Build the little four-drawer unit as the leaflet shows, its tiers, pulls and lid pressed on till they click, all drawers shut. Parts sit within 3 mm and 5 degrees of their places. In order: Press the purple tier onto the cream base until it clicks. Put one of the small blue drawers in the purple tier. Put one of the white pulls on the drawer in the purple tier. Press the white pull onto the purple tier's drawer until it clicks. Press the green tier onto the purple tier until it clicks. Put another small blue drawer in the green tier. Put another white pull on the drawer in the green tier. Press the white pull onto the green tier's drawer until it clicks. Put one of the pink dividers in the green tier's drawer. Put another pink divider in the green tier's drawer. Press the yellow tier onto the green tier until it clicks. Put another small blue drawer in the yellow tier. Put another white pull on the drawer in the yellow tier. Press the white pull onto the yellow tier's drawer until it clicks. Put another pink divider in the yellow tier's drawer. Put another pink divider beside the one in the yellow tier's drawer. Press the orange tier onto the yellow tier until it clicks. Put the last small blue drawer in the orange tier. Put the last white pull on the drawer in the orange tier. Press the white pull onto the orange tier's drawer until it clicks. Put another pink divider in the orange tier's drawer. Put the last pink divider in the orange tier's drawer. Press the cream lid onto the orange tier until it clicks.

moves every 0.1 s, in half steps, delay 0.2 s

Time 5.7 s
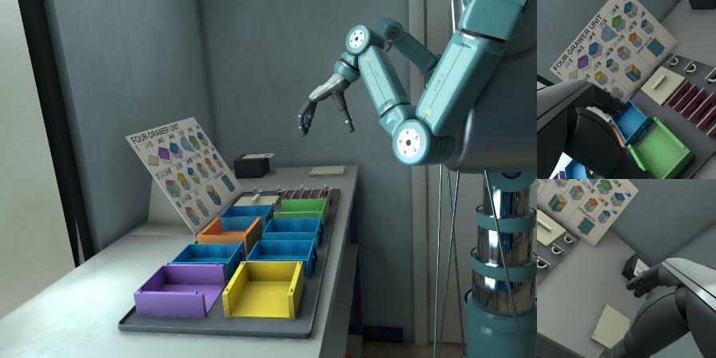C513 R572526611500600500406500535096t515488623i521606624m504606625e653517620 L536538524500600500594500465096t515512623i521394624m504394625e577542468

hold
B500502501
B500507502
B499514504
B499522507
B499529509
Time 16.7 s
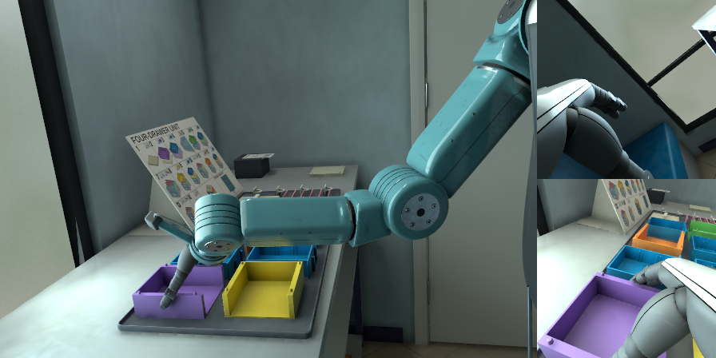C513 R456588428444582512521500598096t515484620i521611621m504610623e550552407 L514576289458591500591542498096t515512623i521394624m504394625e623559263

R500464500e493494523
R500458500e491492523
R500448500
R500442500
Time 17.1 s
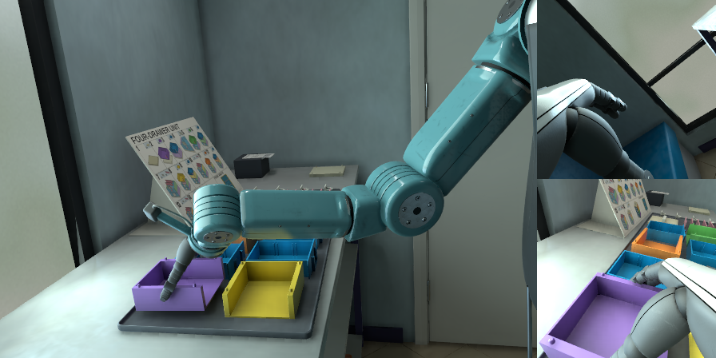C513 R456584428444582512521500598096t514486621i522612621m504611623e549551410 L514576289458591500591542498096t515512623i521394624m504394625e623559263

R500446500
R500458500
R500478500t502542503m501481502
hold
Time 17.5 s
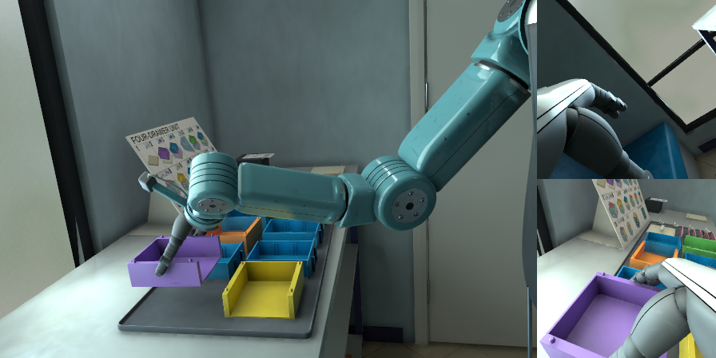C513 R456572428444582512521500598096t515486621i522612620m504612623e547549412 L514576289458591500591542498096t515512623i521394624m504394625e623559263

hold
B500499500
B499496500
Ri498467507 B498489500
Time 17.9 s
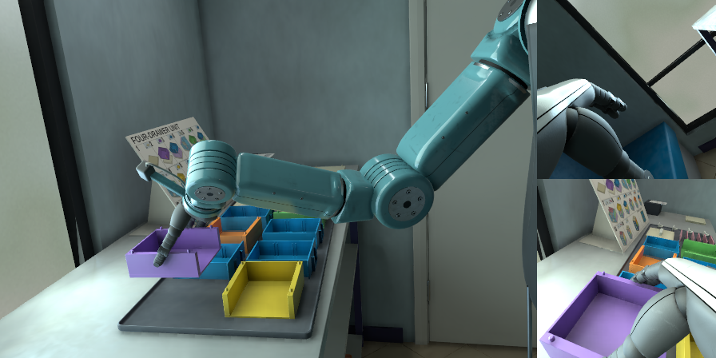C513 R456570428444582512521500598096t516486622i522613620m504612623e546549412 L514576289458591500591542498096t515512623i521394624m504394625e623559263

B496482500
B495475500
B493468500
B492462500
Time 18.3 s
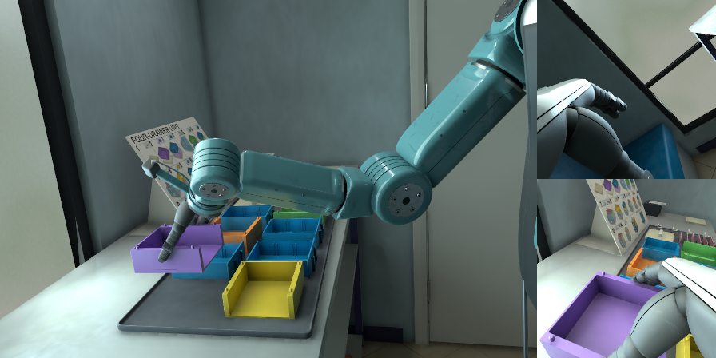C513 R457570433444582512521500598096t516486622i522613620m504612623e547549416 L515576295458591501591542498096t515512623i521394624m504394625e624559267

Rt500541503i498466507 B491457500
B490451500
B489446500
B488442500
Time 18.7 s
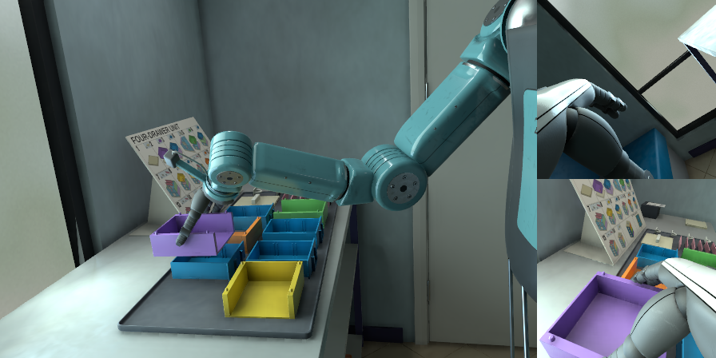C513 R461570451444582512521500598096t516486622i521613620m504612623e551549433 L519576312458591501591542498096t515512623i521394624m504394625e627559283

B487439500
B486436500
B486433500
B486432500
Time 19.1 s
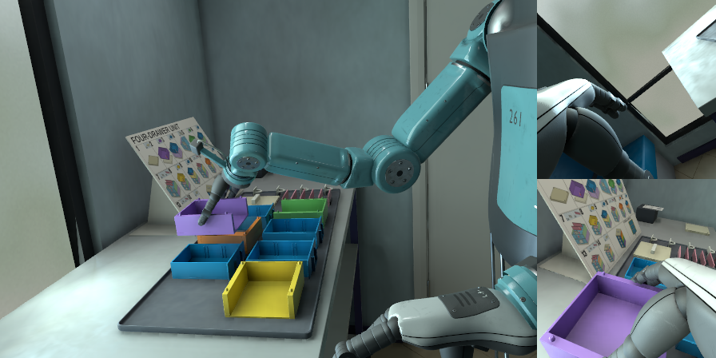C513 R467570477444582512521500598096t516486622i521613620m504612623e557549458 L526576339458591501591542498096t515512623i521394624m504394625e633559309

B486431500
Rt499540503i499465507 B486431500
B486432500
B486434500
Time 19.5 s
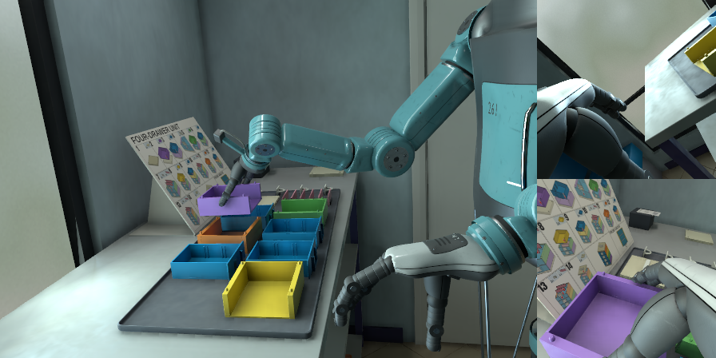C513 R474570508444582512521500598096t516486622i521613620m504612623e564549488 L532576369458591500591542498096t515512623i521394624m504394625e640559339

B486435500
B487438500
B488442500
B489446500
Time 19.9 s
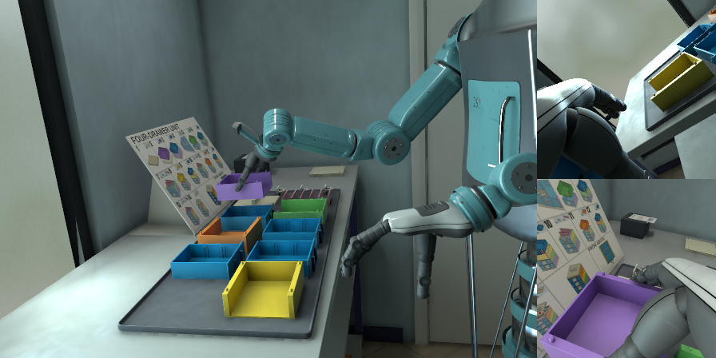C513 R481570537444582512521500598096t515486622i522613620m504612623e571549518 L539576398458591500591542498096t515512623i521394624m504394625e647559368

B490451500
B491456500
B492462500
B493468500
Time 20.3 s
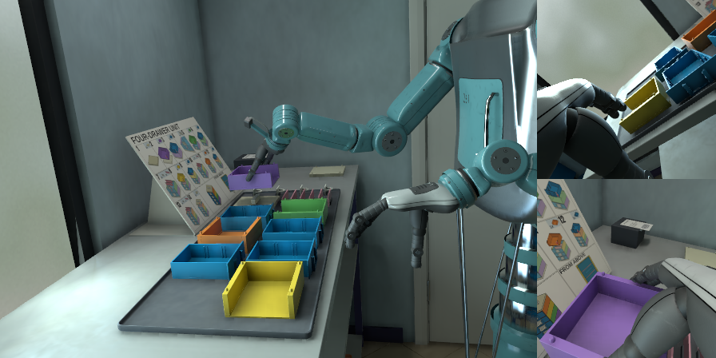C513 R486570560444582512521500598096t515486622i522613620m504612623e576549542 L544576422458591500591542498096t515512623i521394624m504394625e652559393

Rt500539503i498464506m501480502 B494474500
B496481500
B498488500
hold
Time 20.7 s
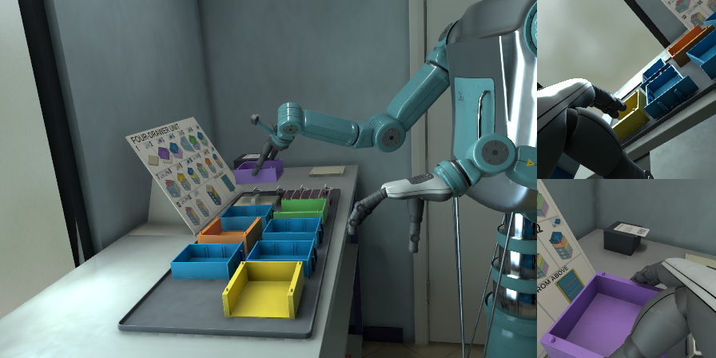C513 R489570574444582512521500598096t515486622i522613620m504612623e580549557 L548576435458591500591542498096t515512623i521394624m504394625e656559408

hold
hold
hold
hold
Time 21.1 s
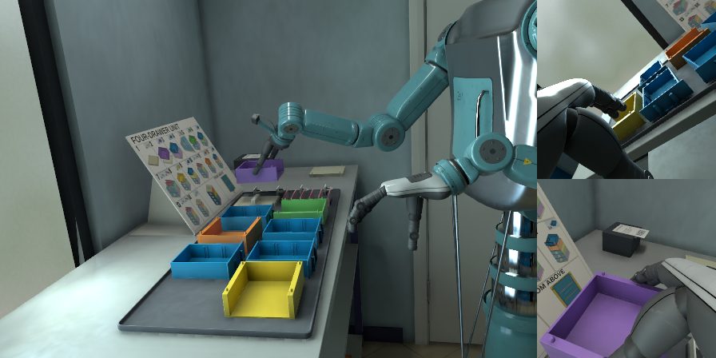C513 R490570575444582512521500598096t515486622i522612620m504612623e580549560 L548576437458591500591542498096t515512623i521394624m504394625e656559411

hold
hold
R518502520
R536504543t501538503
R554506563
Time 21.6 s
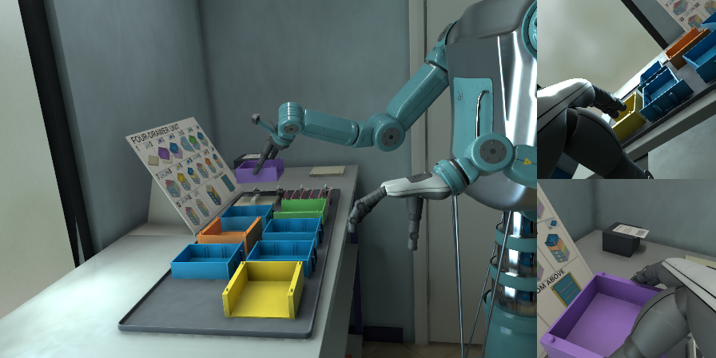C513 R490570575444582512521500598096t515486622i522612620m504612623e580549560 L548576437458591500591542498096t515512623i521394624m504394625e656559410

R564506573500502500500
R569506579
R568506580e565524559
R568506580e567518560
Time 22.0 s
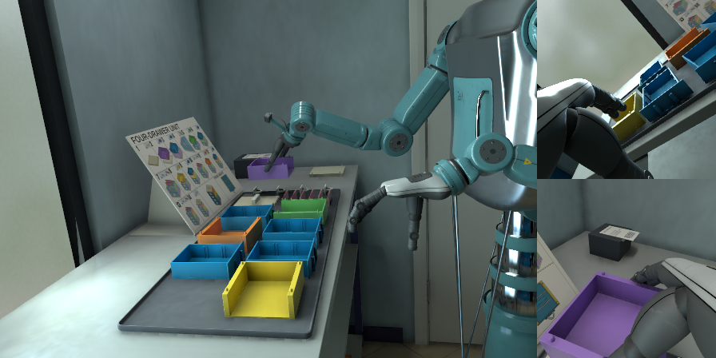C513 R500571588444582512522500598096t516486622i522612620m504612623e590555568 L548576437458591501591542498096t515512623i521394624m504394625e656559410

R568506580500502500500e568514554
R568504580e569510548
R570504581500502500500e572506546
R570504581e572502544
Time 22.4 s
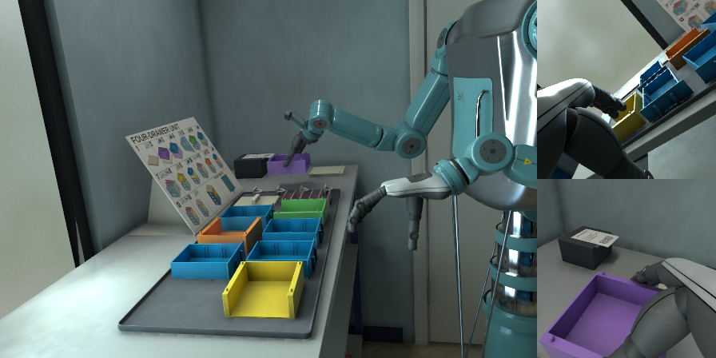C513 R515572605444582512522500597096t516486622i522612620m504612623e604559580 L548576437458591501591542498096t515512623i521394624m504394625e656559410

R570506581500502500500e573498541
R569508579t500537503i498463506e574494537
R569510579500504500500e573490532
R571510579e572488528
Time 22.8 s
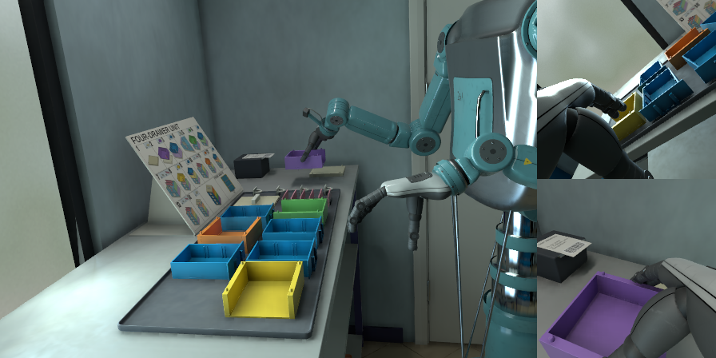C513 R530573622444582513523501597096t516486622i522612620m504612623e619560590 L548576437458591501591542498096t515512623i521394624m504394625e656559410

R571514579e573486524
R567518576e570486517
R564520571502502502500e563486512
R555522557
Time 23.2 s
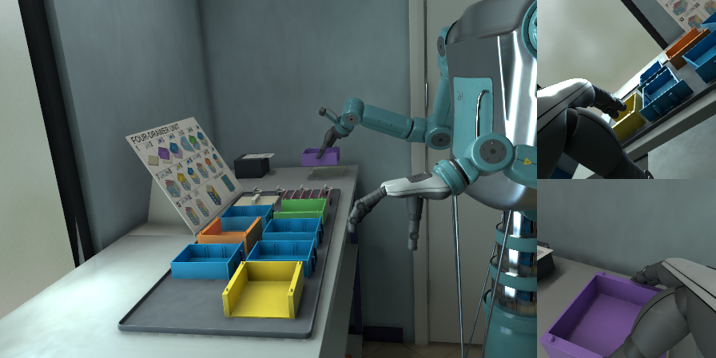C513 R544576639444581513524501597096t516486622i522612620m504612623e635557596 L548576437458591501591542498096t515512623i521394624m504394625e656559410

R540518542500502500500
R522510523
hold
hold
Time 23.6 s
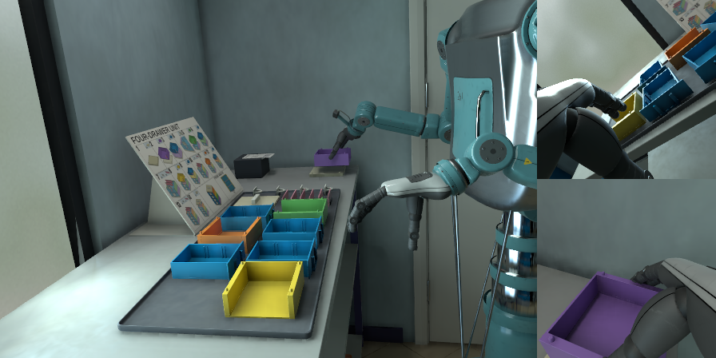C513 R556580652443581514525501597096t516486622i522612620m504612623e645555598 L548576437458591501591542498096t515512623i521394624m504394625e656559410

Rt499536503m501479502
hold
R500500500
R493502496
R479502491500498500500
R470504489
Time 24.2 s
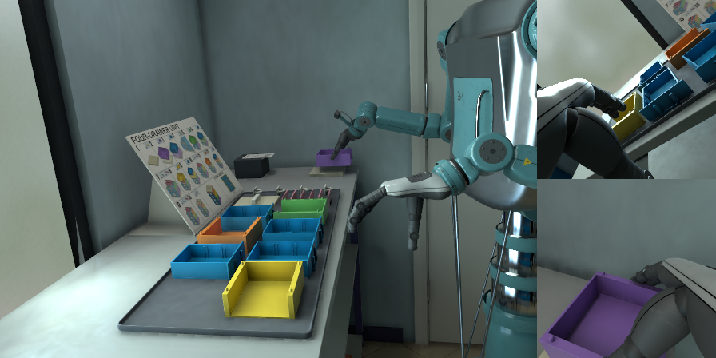C513 R557580653443581514526501597096t516486622i522612621m504612623e646555598 L548576437458591500591542498096t515512623i521394624m504394625e656559410

R468506489
R474508490
R485512493
R496514499
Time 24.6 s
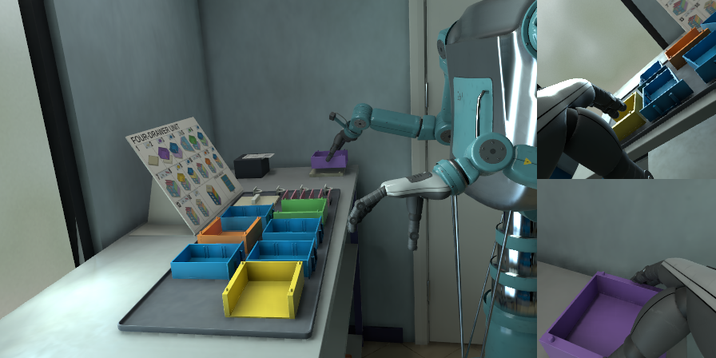C513 R551581651443581514525501597096t516486622i522612621m504612623e641556598 L548576437458591500591542498096t515512623i521394624m504394625e656559410

R502512500
R504508499
R503504497
R498502498t499535503i498462506
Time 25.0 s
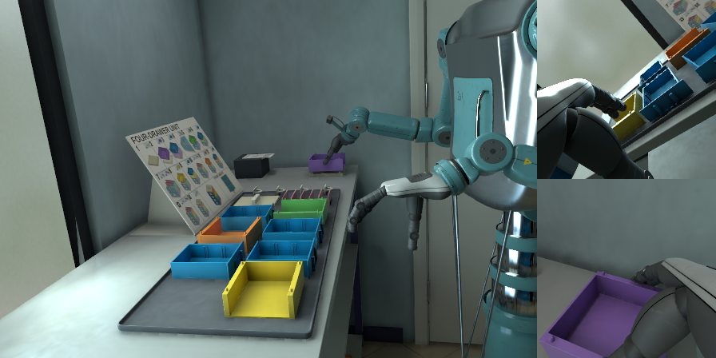C513 R550584650443581514525501597096t516486622i522612621m504612623e640557597 L548576437458591500591542498096t515512623i521394624m504394625e656559410

R496502499
R496500501
R497500503
R501502504
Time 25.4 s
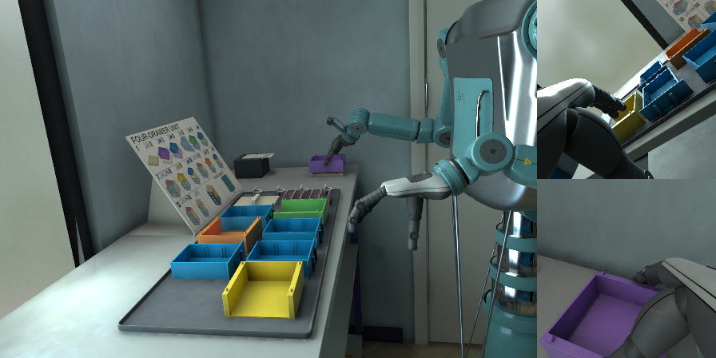C513 R550585649443581514525501597096t516485622i522612621m504612623e640557596 L548576437458591500591542498096t515512623i521394624m504394625e656559410

R504502501
R504502499e507496506
R500504498
R498508500
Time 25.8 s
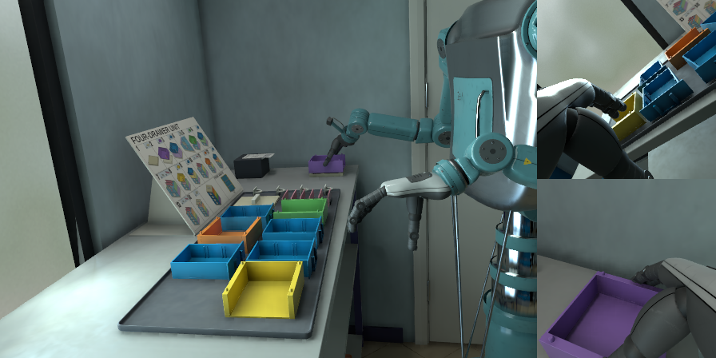C513 R550585650443581513525501597096t516485622i522612621m505612623e640557596 L548576437458591500591542498096t515512623i521394624m504394625e656559410

R498510500
R500514498
R500520498
R500522498
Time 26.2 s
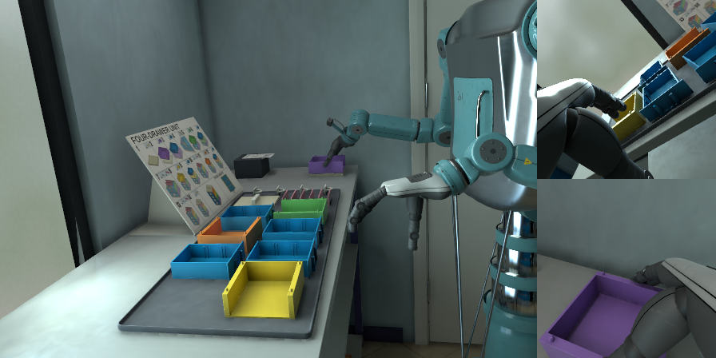C513 R549586650443581514525501597096t516485622i522612621m505612623e640557597 L548576437458591501591542498096t515512623i521394624m504394625e656559410

R500522500
hold
Rt499545502i498469506m499484501
hold
hold
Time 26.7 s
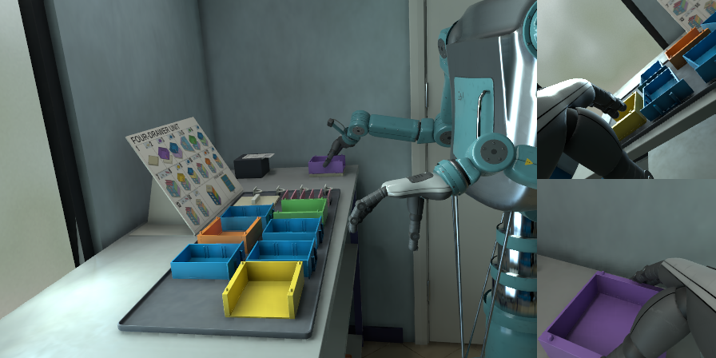C513 R550586650442580514524501597096t518485622i523612620m505612623e640557596 L548576437458591501591542498096t515512623i521394624m504394625e656559410

R500514500
R500508500t498542502i497466507m500481503
R500502502
R500496500
R500492500
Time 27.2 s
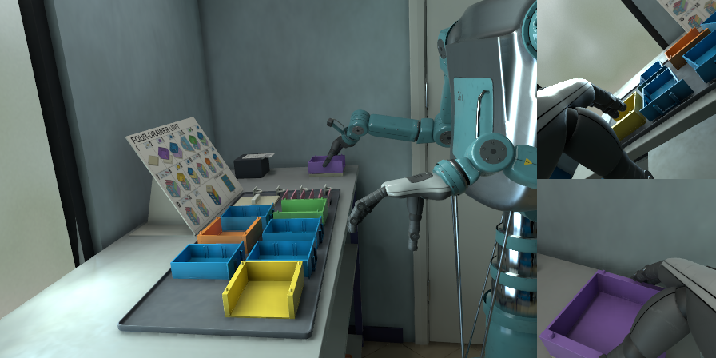C513 R549586650443581513524501597096t518487622i523614620m505613622e640557596 L548576437458591501591542498096t515512623i521394624m504394625e656559410

R500488500500500500500
R502488500
R502492500
hold
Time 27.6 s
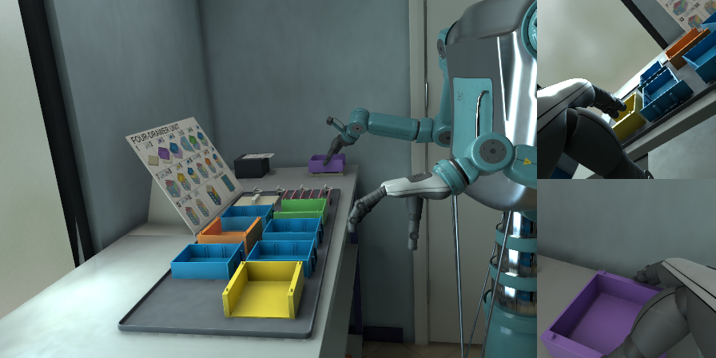C513 R549584650443581513524501597096t517488622i522614620m504613622e640557597 L548576437458591500591542498096t515512623i521394624m504394625e656559410

hold
hold
R500490500
R503484503
R515484507
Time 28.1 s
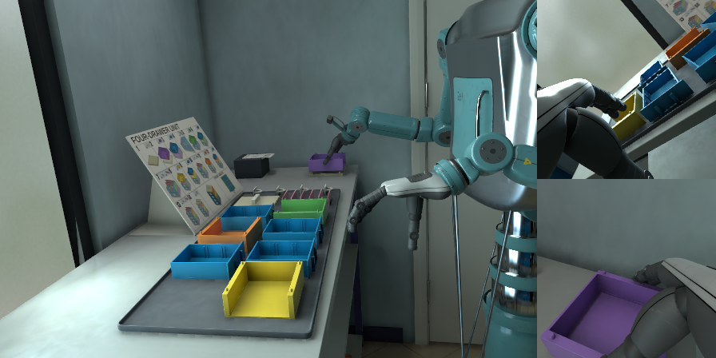C513 R550584650443581513524501597096t517488622i522614620m504613622e640557597 L548576437458591500591542498096t515512623i521394624m504394625e656559410

R526492512500498500500
R533496516e533488507
R532496515500498500500e533488507
R520498511
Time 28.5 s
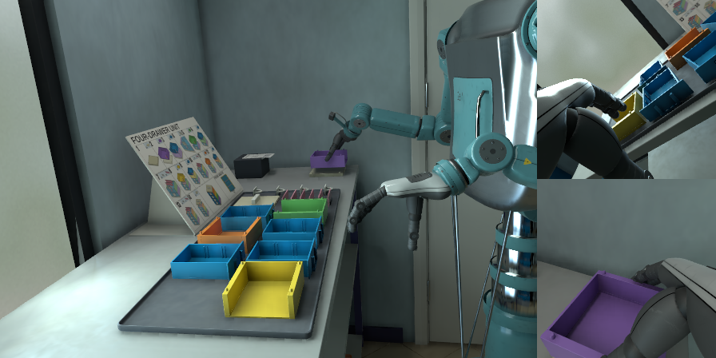C513 R552581651443581513524501597096t517488622i522614620m504613622e643556598 L548576437458591500591542498096t515512623i521394624m504394625e656559410

hold
hold
hold
R489502494
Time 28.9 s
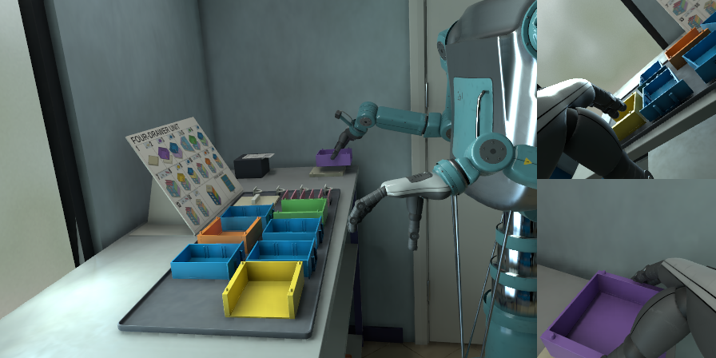C513 R557580653443581512523501597096t517488622i522614620m504613622e647554599 L548576437458591500591542498096t515512623i521394624m504394625e656559410

R478502489
R474504486t500540502i499465507
R476502489
R478504489500502500500
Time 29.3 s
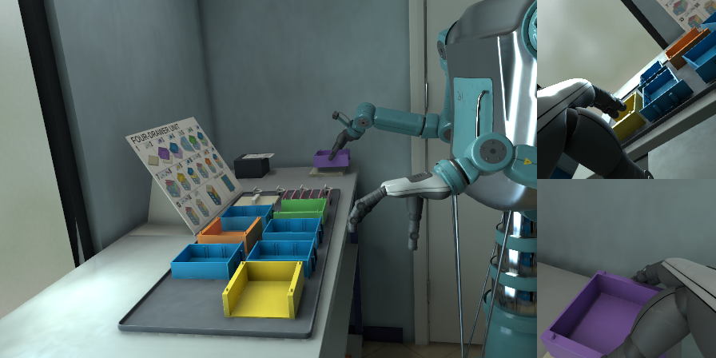C513 R554581652443581512523501597096t517488622i522614620m504613622e645555599 L548576437458591500591542498096t515512623i521394624m504394625e656559410

R482506490
R489510494
R497512497
R502512500
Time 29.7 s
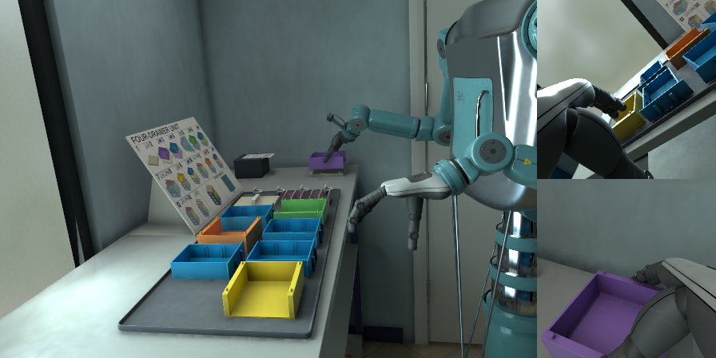C513 R550582650443581513524501597096t517488622i522614620m504613622e640556598 L548576437458591500591542498096t515512623i521394624m504394625e656559410

R504510501
R502506498
R499504496
R497502497
